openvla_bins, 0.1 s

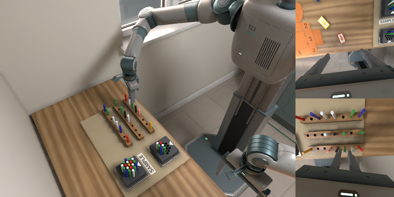R -94 2 1271, 1 68 73, -40 -67 63, 26. L 307 318 764, 1 68 73, -58 -59 56, 128. Base. Camera 1049, -1 -68 -73

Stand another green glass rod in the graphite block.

128 130 130 128 128 128 51 128 128 128 128 128 128 255 128 128 128
